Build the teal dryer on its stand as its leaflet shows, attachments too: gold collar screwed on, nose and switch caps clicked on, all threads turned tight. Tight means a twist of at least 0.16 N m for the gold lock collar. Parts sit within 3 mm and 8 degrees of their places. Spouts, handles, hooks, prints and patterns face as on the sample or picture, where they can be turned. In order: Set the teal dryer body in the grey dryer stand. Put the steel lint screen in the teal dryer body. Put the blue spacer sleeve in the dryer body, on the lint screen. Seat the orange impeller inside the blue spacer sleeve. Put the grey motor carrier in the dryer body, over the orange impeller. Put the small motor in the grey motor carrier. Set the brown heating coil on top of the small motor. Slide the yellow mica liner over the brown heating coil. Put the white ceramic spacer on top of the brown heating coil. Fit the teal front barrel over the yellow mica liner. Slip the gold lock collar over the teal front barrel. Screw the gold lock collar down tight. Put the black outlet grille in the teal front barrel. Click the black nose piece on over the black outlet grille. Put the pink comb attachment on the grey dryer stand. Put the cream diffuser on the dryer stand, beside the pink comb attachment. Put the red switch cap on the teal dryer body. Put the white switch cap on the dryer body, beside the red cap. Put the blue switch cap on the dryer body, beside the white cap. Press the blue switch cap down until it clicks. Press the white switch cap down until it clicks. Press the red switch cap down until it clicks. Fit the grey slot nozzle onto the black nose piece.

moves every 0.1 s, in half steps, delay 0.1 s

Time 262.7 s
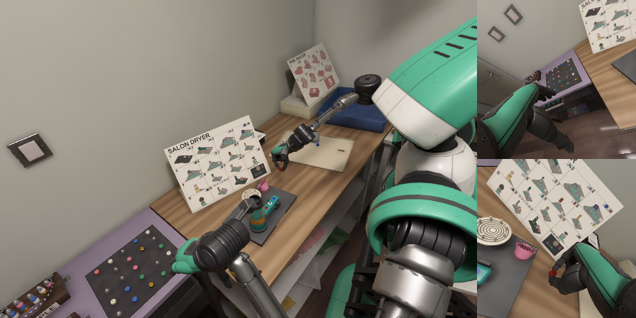C536 R515669455499600500427500568003t516534624i516559625m507545563r490542556l478542551e602606484 L461628325500600500586500448096t515512623i521394624m504394625r487393622l472396602e525638270

R455490404499494502500e418498466
R455492404500494500500e417500457
R457494406500494500500e420500452
R459504407e424506446
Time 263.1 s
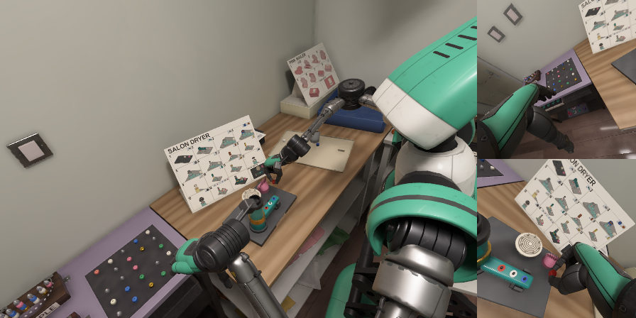C536 R506667434499600500424499565003t516534624i516559625m507545563r490542556l478542551e584606475 L461628325500600500586500448096t515512623i521394624m504394625r487393622l472396602e525638270

R461512413498496501500e432510447
R470522433
R481530457500498500500
R492530479
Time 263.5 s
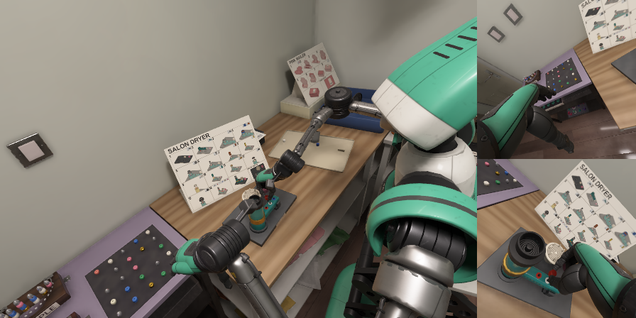C536 R499670419499600499423500563003t516534624i516559625m507545563r490542556l478542551e574608467 L461628325500600500586500448096t515512623i521394624m504394625r487393622l472396602e524639270

R497526495
R500514500
hold
hold
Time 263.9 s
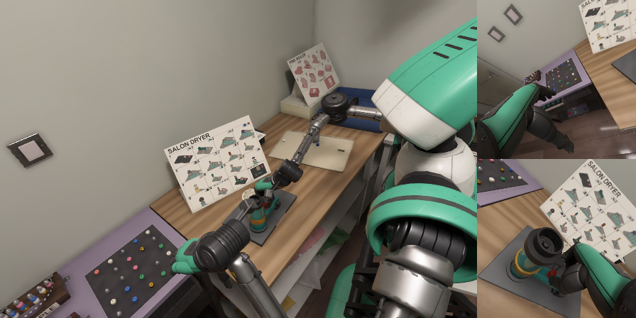C536 R497676416499600500422500563003t516534624i516559625m507545563r490542556l478542551e572611465 L461628325500600500586500448096t515512623i521394624m504394625r487393622l472396602e524639270

hold
R501502502
R501506502
R500510500
R500508500
